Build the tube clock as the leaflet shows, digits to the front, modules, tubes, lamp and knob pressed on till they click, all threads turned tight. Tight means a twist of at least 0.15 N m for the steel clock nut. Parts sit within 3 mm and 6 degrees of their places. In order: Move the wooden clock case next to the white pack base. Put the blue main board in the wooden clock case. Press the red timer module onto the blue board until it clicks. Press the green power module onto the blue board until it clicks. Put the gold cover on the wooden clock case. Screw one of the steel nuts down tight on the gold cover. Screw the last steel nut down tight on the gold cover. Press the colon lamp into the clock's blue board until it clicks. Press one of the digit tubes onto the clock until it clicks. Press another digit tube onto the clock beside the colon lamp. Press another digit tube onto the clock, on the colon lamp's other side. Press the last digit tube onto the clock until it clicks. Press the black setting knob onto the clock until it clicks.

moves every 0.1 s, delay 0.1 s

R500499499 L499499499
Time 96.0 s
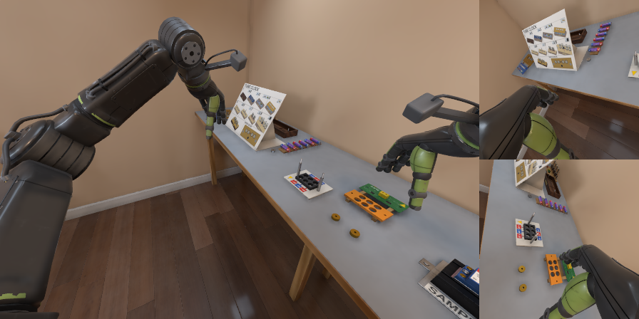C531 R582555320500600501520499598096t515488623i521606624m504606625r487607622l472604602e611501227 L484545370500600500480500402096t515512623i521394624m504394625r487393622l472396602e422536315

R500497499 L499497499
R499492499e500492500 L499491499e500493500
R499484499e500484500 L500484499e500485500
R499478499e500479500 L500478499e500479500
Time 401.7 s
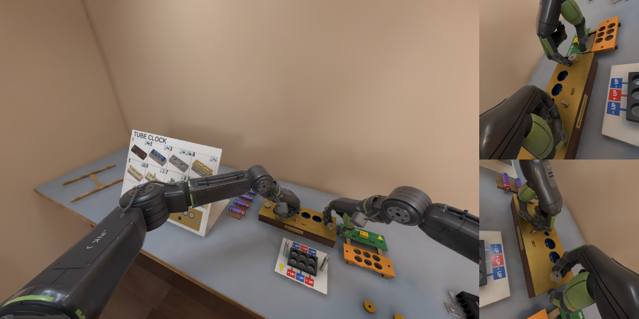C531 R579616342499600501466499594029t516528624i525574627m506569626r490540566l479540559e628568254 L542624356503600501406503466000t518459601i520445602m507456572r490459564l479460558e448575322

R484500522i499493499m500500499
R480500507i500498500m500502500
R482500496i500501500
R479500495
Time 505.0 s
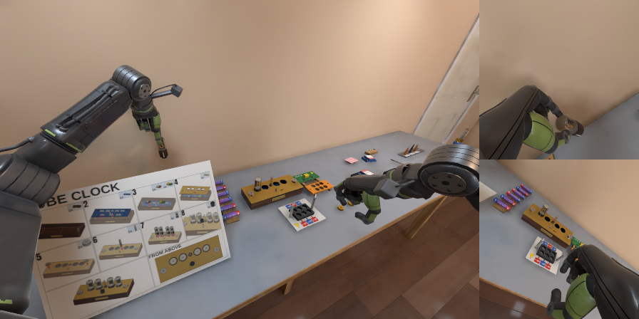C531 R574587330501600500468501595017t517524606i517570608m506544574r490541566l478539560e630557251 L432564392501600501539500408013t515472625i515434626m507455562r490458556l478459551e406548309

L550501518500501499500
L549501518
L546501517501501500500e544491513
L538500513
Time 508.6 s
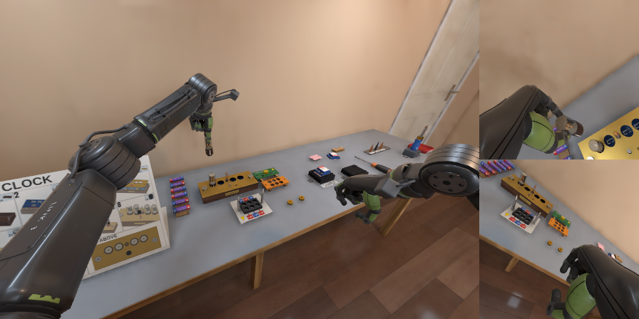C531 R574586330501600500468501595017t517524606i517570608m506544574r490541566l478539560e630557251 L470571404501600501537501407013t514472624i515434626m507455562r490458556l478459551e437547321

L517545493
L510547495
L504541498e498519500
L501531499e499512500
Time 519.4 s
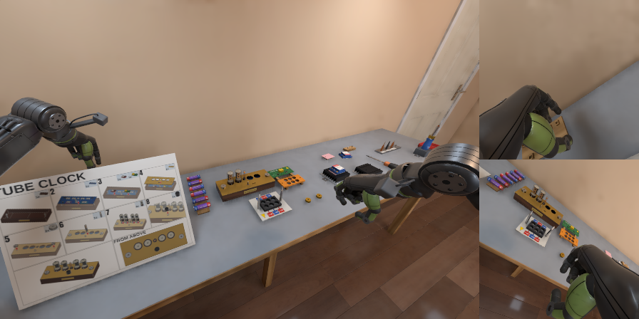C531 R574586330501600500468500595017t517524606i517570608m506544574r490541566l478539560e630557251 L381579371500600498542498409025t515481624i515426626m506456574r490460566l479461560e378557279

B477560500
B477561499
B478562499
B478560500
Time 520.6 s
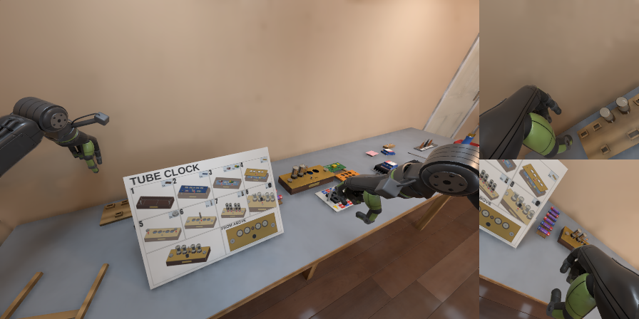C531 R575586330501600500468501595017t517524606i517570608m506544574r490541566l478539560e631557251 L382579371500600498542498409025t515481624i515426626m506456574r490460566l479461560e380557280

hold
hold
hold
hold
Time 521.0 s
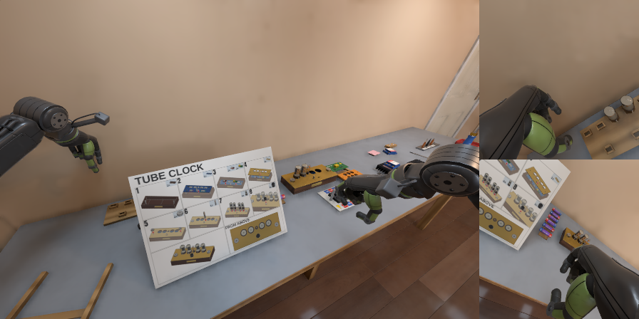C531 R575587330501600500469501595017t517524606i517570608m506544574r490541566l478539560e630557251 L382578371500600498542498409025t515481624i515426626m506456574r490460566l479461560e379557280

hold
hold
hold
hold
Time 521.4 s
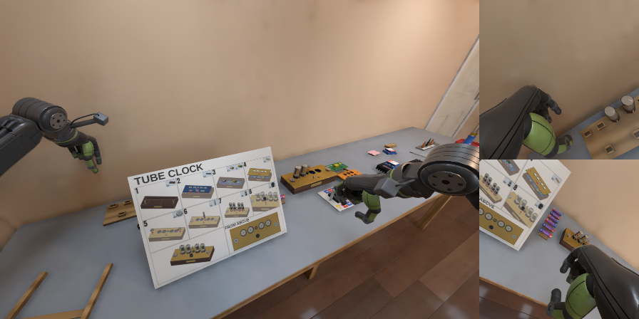C531 R574586330501600500468501595017t517524606i517570608m506544574r490541566l478539560e630557252 L381579371500600498542498409025t515481624i515426626m506456574r490460566l479461560e379557280

L513509505
L524520511501500500500
L532527515
L534528516501500501500
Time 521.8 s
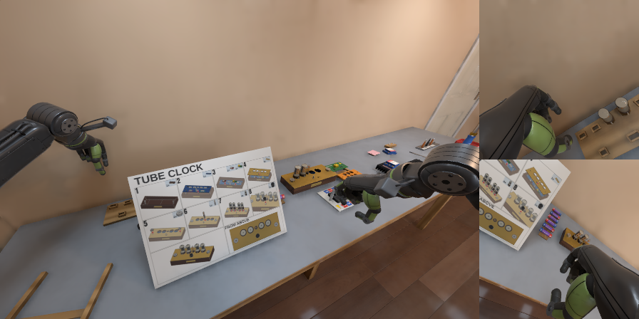C531 R574586330501600500468501595017t517524606i517570608m506544574r490541566l478539560e630557252 L386583374500600498542499409025t515481624i515426626m506456574r490460566l479461560e380558282

L530524513
L522518509501500500500
L512508504
L504501500
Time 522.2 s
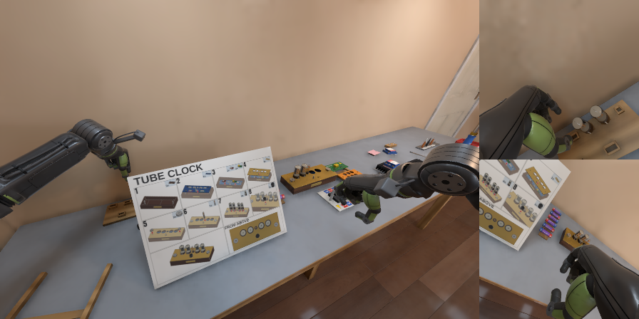C531 R574586330501600500468501595017t517524606i517570608m506544574r490541566l478539560e630557251 L398595380499600499542500409025t515481624i515426626m506456574r490460566l479461560e383561287

hold
hold
L499511503
L497523506501499500500
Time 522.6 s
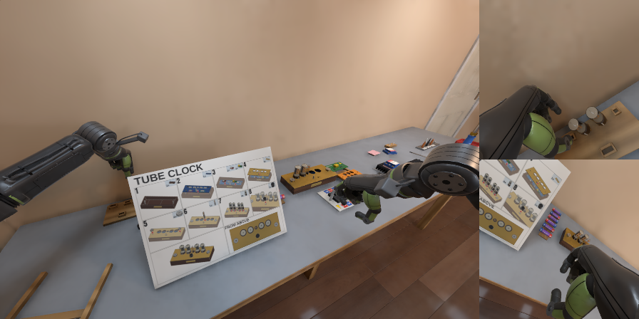C531 R574586330501600500468501595017t517524606i517570608m506544574r490541566l478539560e630557251 L399596381499600500542500409025t515481624i515426626m506456574r490460566l479461560e383561288

L498525504
L499519501
L500515499
L500512498
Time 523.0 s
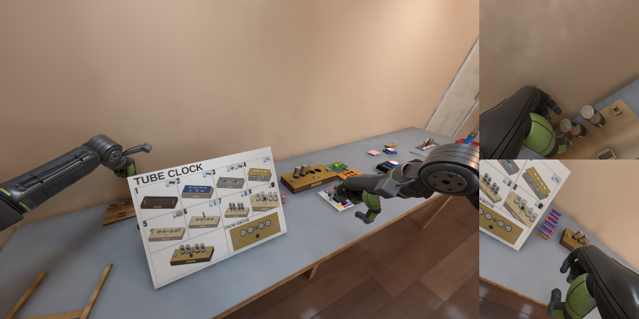C531 R574586330501600500468501595017t517524606i517570608m506544574r490541566l478539560e630557251 L399606382499600500543500410025t515481624i515426626m506456574r490460566l479461560e384564288

L501506498
L501501499
hold
Lt500495500i500506500
hold
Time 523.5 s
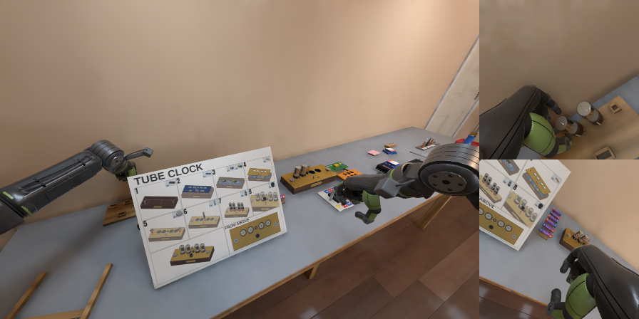C531 R574586330501600500468501595017t517524606i517570608m506544574r490541566l478539560e630557251 L399609382499600500543501410025t515481624i515426626m506456574r490460566l479461560e383565287

Lt500495500i500506500
Lt500496500i500507500
Lt500496500i500506500
Lt500496500i500507500
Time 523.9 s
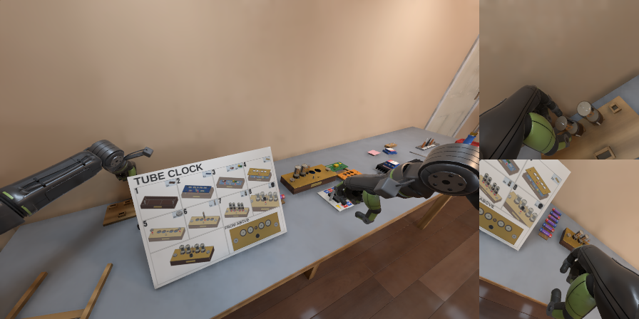C531 R574586330501600500468501595017t517524606i517570608m506544574r490541566l478539560e630557251 L399609382499600500543501410017t515476624i515432626m506456574r490460566l479461560e383565287

Lt500499500i500504499
Lt500494499i501507498m500500499r500500499l500499499
Lt501490497i502511496m500500497r500500497l500500497
Lt501487497i502511497
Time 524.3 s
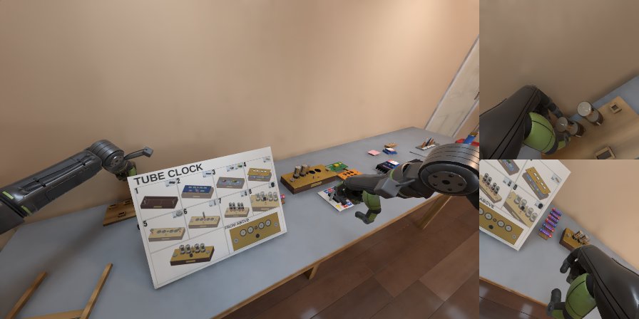C531 R574586330501600500468501595017t517524606i517570608m506544574r490541566l478539560e630557251 L399609382499600500543501410015t515476625i515436626m506456574r490460566l479461560e383565287

Lt501486497i502512497m500500497r500500497l501500497
Lm500500497r500500497l501499497
Lt501487497m500500497r500500497
Lt501488497m500500497r500500497l500500498
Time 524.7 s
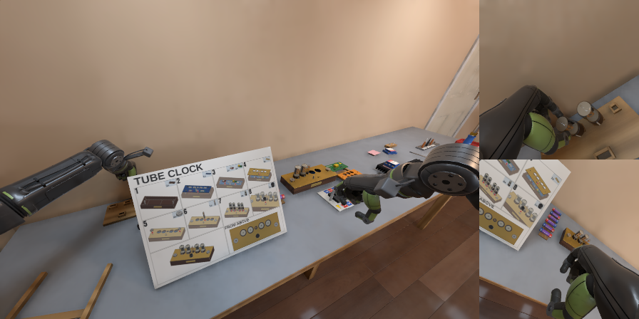C531 R574586330501600500468501595017t517524606i517570608m506544574r490541566l478539560e630557251 L399609382499600500543501410013t515474624i516436626m506456570r490460562l479461556e383565287

Lm500500497r500500497l500500498
L500498499
L500494499m500500497r500499497l500499498
L501489499
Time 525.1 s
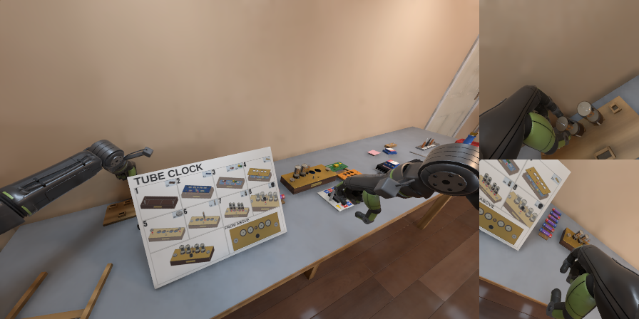C531 R574586330501600500468501595017t517524606i517570608m506544574r490541566l478539560e630557251 L398609382499600500543501410013t515474624i516436626m506456566r491460559l479460553e383565287

L501486499m500500497l500499498
L501488499
L500492499m500499498r499499499l500499499
hold
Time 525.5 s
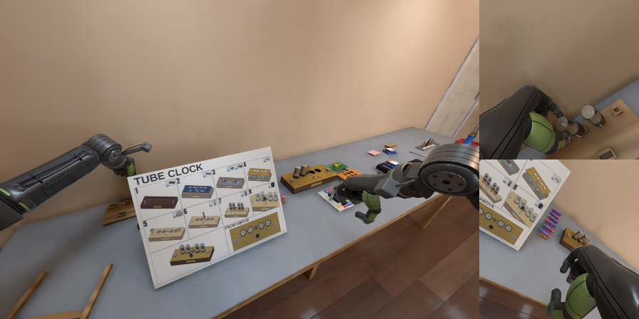C531 R574586330501600500468501595017t517524606i517570608m506544574r490541566l478539560e630557251 L399604382499600500543501410013t515474624i516436626m506456563r491459557l479459551e384564288

hold
Lr500498499
L501496498
L501481498
L501464499500501500500e502488505
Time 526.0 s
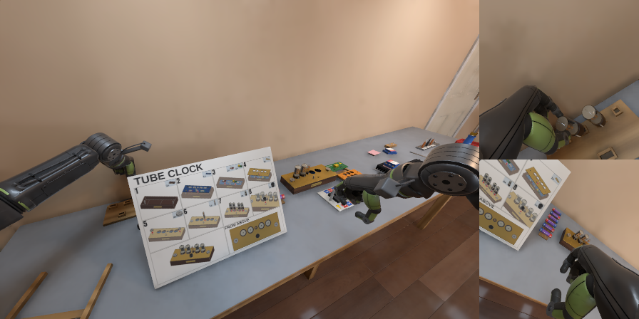C531 R574586330501600500468501595017t517524606i517570608m506544574r490541566l478539560e630557251 L398603382499600500543500410014t515474624i516436626m506455562r490457556l478458551e384564288

L503452500
L508448501
L521455505
L534465510500501500500
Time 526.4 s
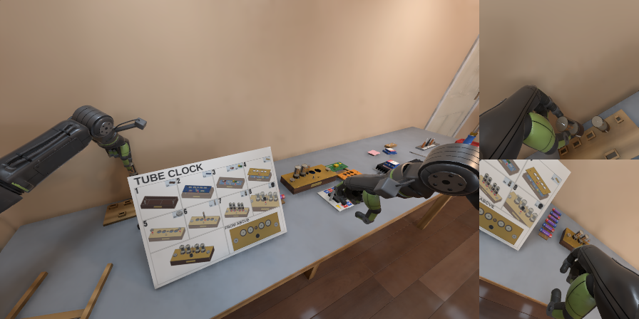C531 R574586330501600500468501595017t517524606i517570608m506544574r490541566l478539560e630557251 L401583383500600500542501409014t515474624i516436626m506455562r490457556l478458551e386559291

L544477513
L549486515
L551489515
L551489515501501500500
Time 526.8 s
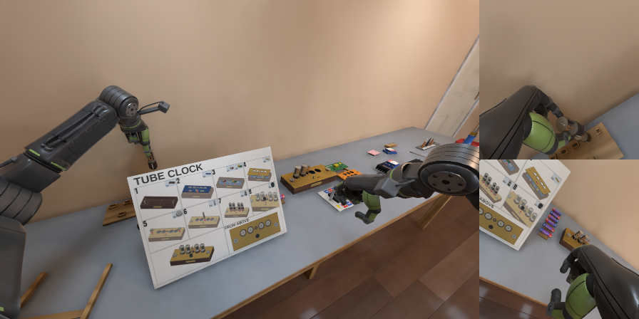C531 R574586330501600500468501595017t517524606i517570608m506544574r490541566l478539560e630557251 L420574390500600500541500409014t515474624i516436626m506455562r490457556l478458551e396555302

L550489515e534488523
L550490515
L550489515500501500500
L550490515t502488497
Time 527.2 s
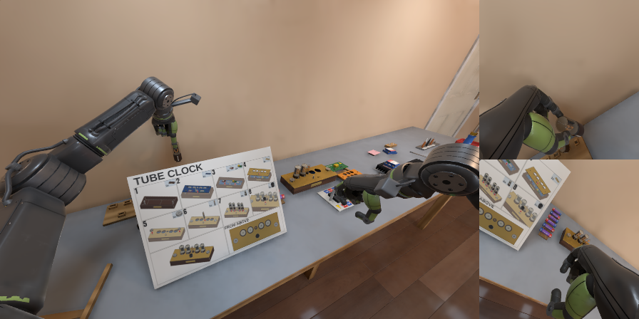C531 R574586330501600500468501595017t517524606i517570608m506544574r490541566l478539560e630557251 L442570397500600501541501409014t515474624i516436626m506455562r490457556l478458551e411551313

L549490514501501500500
L545490513
L536492511
L526494507
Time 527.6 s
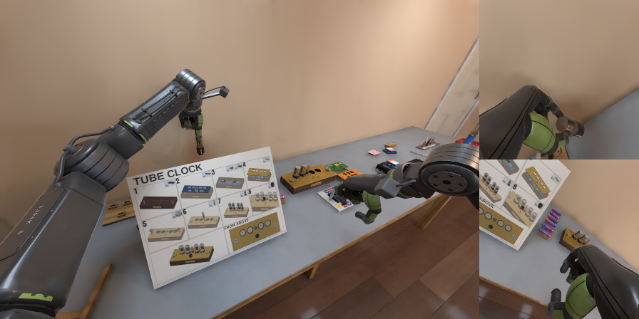C531 R574586330501600500468501595017t517524606i517570608m506544574r490541566l478539560e630557251 L463566404500600501539501408014t516474624i516436626m506455562r490457556l478458551e431546320

L513496503
hold
hold
hold
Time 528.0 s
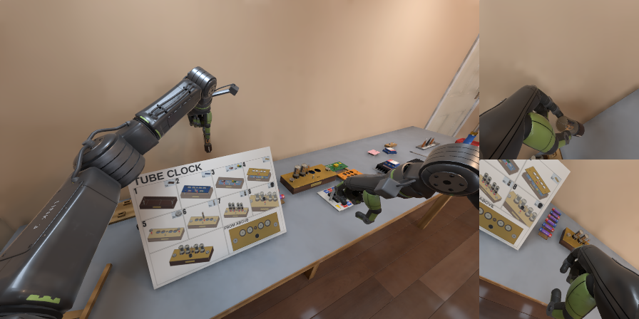C531 R574586330501600500468501595017t517524606i517570608m506544574r490541566l478539560e629557251 L468565405500600501539501408014t516474624i516436626m506455562r490457556l478458551e439544321

hold
hold
L499500499
L498500500
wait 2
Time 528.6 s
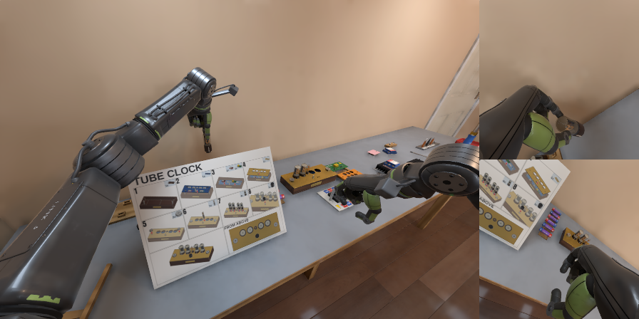C531 R574586330501600500468501595017t517524606i517570608m506544574r490541566l478539560e630557251 L468565406500600501539501408014t516474624i516436626m506455562r490457556l478458551e439545321

hold
B501498500
B503492500
B507484500
B510476501
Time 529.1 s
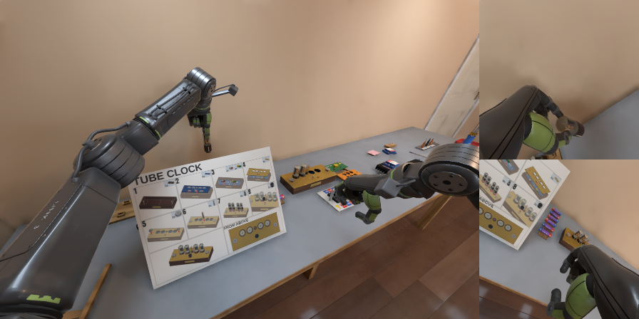C531 R574586330501600500468501595017t517524606i517570608m506544574r490541566l478539560e631557251 L468565406500600501539501408014t516474624i516436626m506455562r490457556l478458551e440544321

B514468501
L503499499500500500500 B517460501
B519454500
B521449501
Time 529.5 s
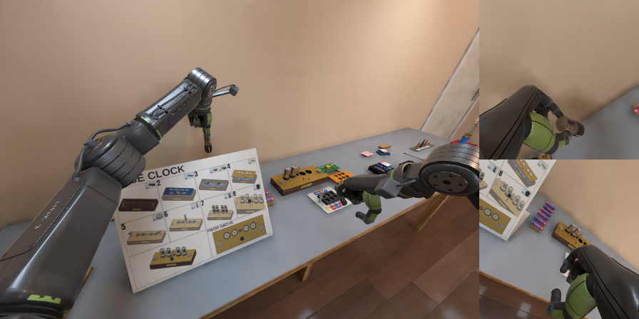C531 R574586330501600500468501595017t517524606i517570608m506544574r490541566l478539560e631557251 L468566406500600501539501408014t516474624i516436626m506455562r490457556l478458551e440545321

B523444501
L500498498 B525440501
B526438501
B526438501
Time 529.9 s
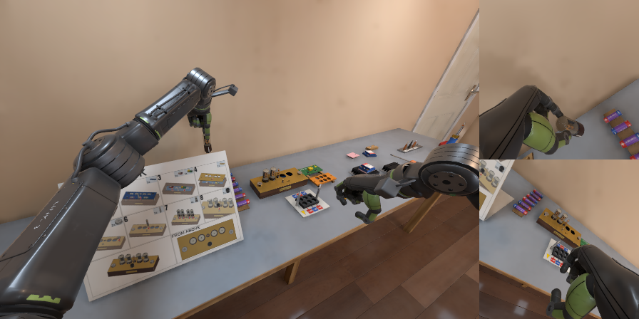C531 R574586330501600500468501595017t517524606i517570608m506544574r490541566l478539560e630557251 L468566406500600501539501408014t516474624i516436626m506455562r490457556l478458551e440545321

B526437501
B526438501
B525441501
B524444501
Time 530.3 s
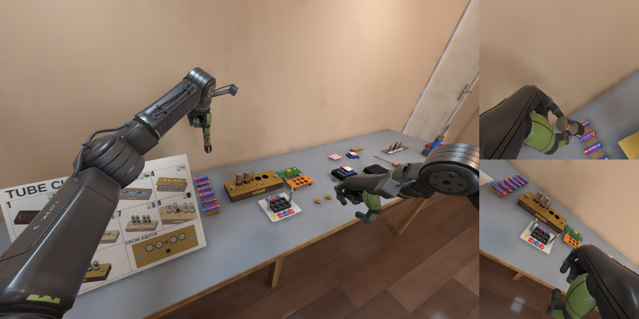C531 R574586330501600500468501595017t517524606i517570608m506544574r490541566l478539560e629557251 L468565406500600501539501408014t516474624i516436626m506455562r490457556l478458551e439545321

B522448501
B520453501
B517459501
B514466501
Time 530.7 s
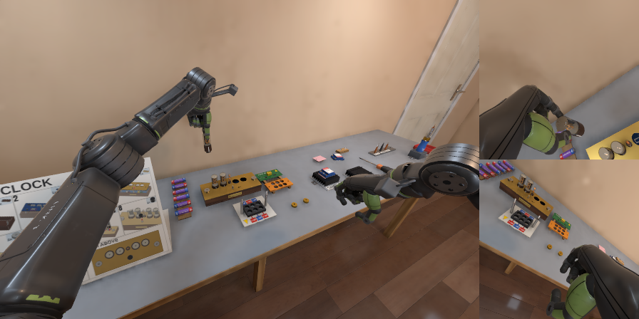C531 R573587330500600500468501595017t517524606i517570608m506544574r490541566l478539560e629557251 L467565406500600501539501408014t516474624i516436626m506455562r490457556l478458551e438545321

B511474500
B508482500
B504490500
hold
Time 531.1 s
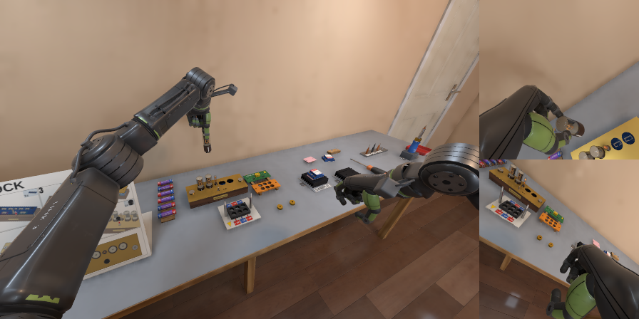C531 R573586330500600500468500595017t517524606i517570608m506544574r490541566l478539560e628557251 L467565405500600501539501408014t516474624i516436626m506455562r490457556l478458551e437545321

hold
hold
hold
hold
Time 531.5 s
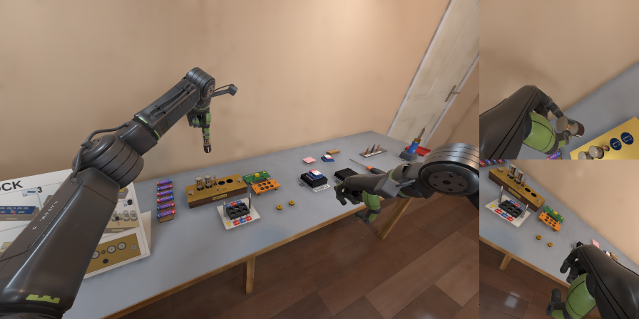C531 R574586330501600500468500595017t517524606i517570608m506544574r490541566l478539560e630557251 L467565406500600501539501408014t516474624i516436626m506455562r490457556l478458551e439545321

hold
hold
hold
hold
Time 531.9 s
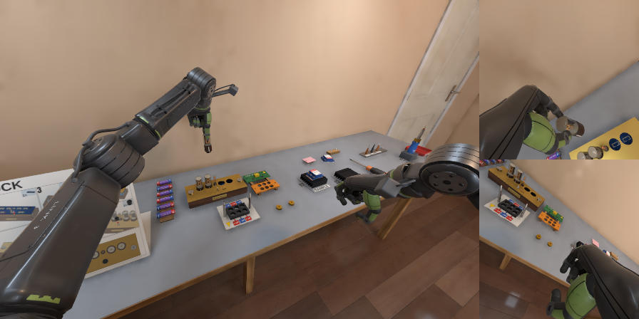C531 R574586330501600500468501595017t517524606i517570608m506544574r490541566l478539560e629557251 L468565406500600501539501408014t516474624i516436626m506455562r490457556l478458551e439545321

hold
L505513497
L512528494
L516538493
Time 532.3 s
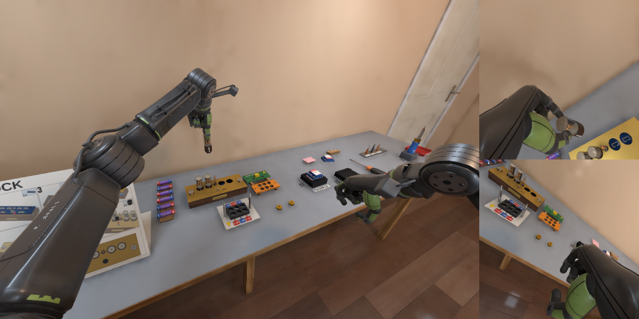C531 R574586330501600500468501595017t517524606i517570608m506544574r490541566l478539560e630557251 L469568405500600501539501408014t516474624i516436626m506455562r490457556l478458551e438546321

L517542492
L518544491
L517542492
L512537494501501500500e500518500
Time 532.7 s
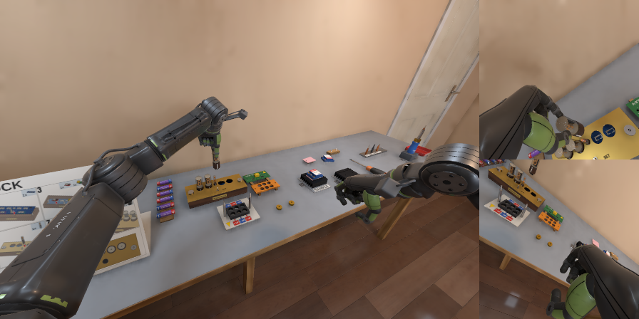C531 R574586330501600500468501595017t517524606i517570608m506544574r490541566l478539560e630557251 L476586402500600501539501408014t516474624i516436626m506455562r490457556l478458551e437557322

L505529497
L500515499
L499504499
hold
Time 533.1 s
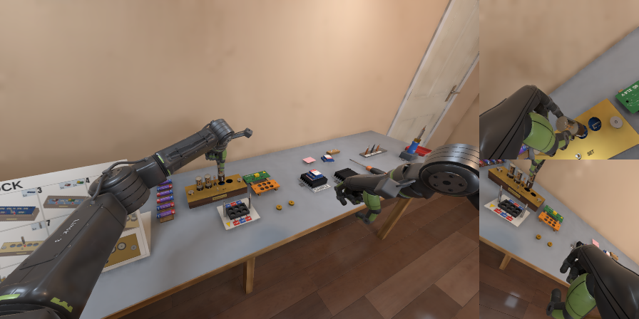C531 R574586330501600500468501595017t517524606i517570608m506544574r490541566l478539560e630557251 L480599401500600502538502408014t516474624i516436626m506455562r490457556l478458551e437564322

hold
hold
L498502499
L498506500499501500500
L499508500
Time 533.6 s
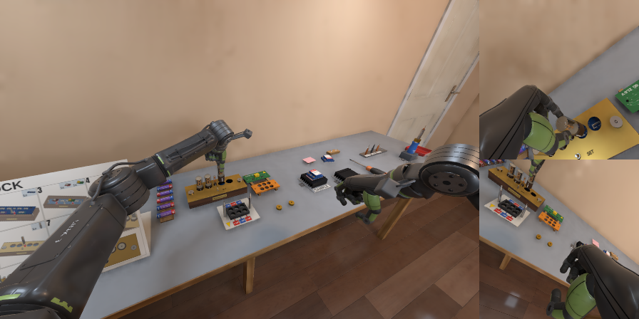C531 R574587330501600500468501595017t517524606i517570608m506544574r490541566l478539560e630557251 L479600401500600502538502408014t516474624i516436626m506455562r490457556l478458551e436564322

L500506499
hold
L499500499
hold
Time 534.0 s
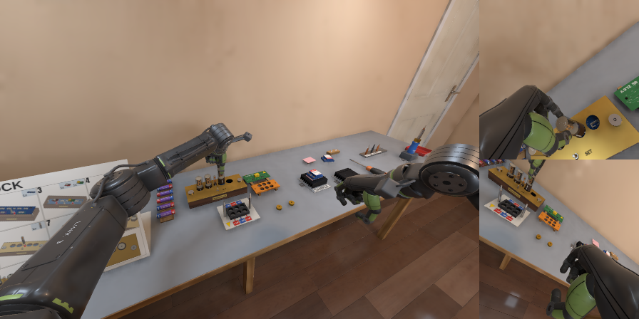C531 R574587330501600500468501595017t517524606i517570608m506544574r490541566l478539560e630557251 L480603401500600501538501407014t516474624i516436626m506455562r490457556l478458551e436565322

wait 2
L499500498501501501500
L499502498
L499503499
L499503500
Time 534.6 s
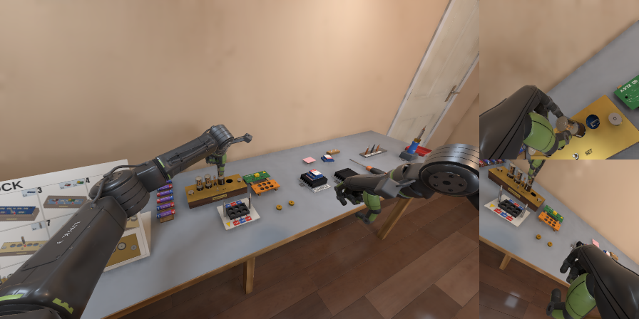C531 R574587330501600500468501595017t517524606i517570608m506544574r490541566l478539560e630557251 L479604401499600502537502407014t516474624i516436626m506455562r490457556l478458551e436566321

L499503499
L499503499
L499502499
L500502499
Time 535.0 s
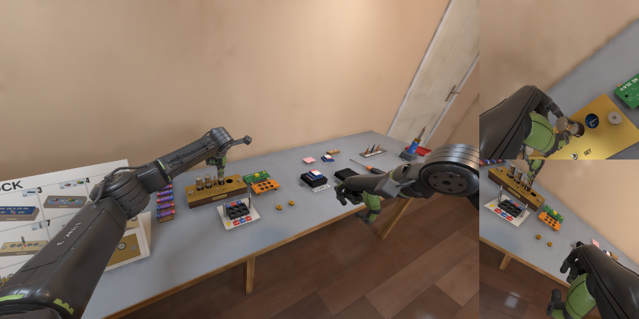C531 R574587330501600500468501595017t517524606i517570608m506544574r490541566l478539560e630557251 L479606401499600502537502407014t516474624i516436626m506455562r490457556l478458551e436567321

L500503499
L499503499
L499499499
Lt500488497
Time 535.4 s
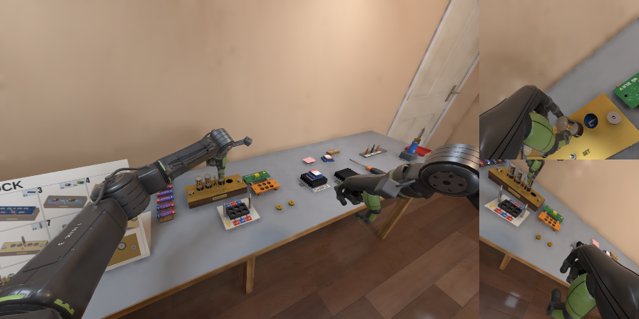C531 R574586330501600500468500595017t517524606i517570608m506544574r490541566l478539560e630557251 L480606401499600502537503407013t516474624i516436626m506455562r490457556l478458551e436567322

hold
hold
hold
hold
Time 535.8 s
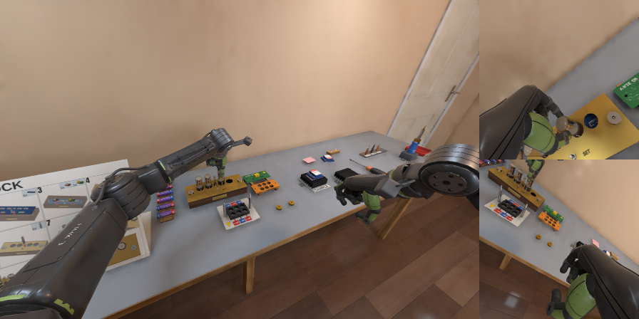C531 R574587330501600500468501595017t517524606i517570608m506544574r490541566l478539560e630557251 L480606401499600502537502407013t516474624i516436626m506455562r490457556l478458551e436567321

hold
L498499498
L497500498500499500500
L497500499500496500500
L499500499500494500500
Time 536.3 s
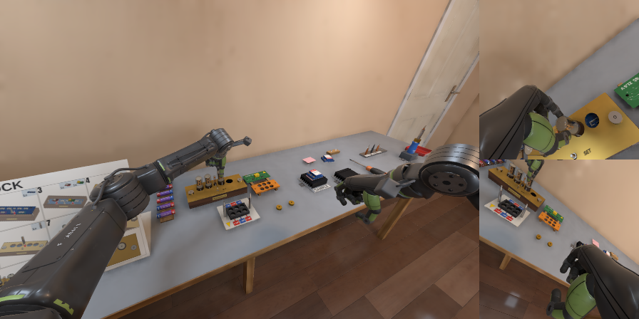C531 R574586330501600500468501595017t517524606i517570608m506544574r490541566l478539560e630557251 L479606401499600502538502408013t516474624i516436626m506455562r490457556l478458551e436567321

L500500500500495500500
L501499501500499500500
L502499501500504500500
L502499499500508500500
